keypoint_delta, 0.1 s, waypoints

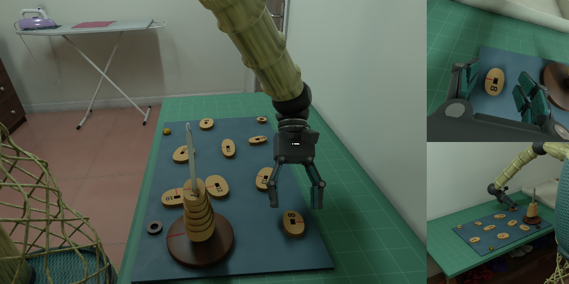R 150 431 429, -6 70 -71, -100 -1 8, 73. Camera 498, -3 54 84, 100 5 0

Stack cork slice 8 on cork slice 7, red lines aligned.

R500526482498499500499499501
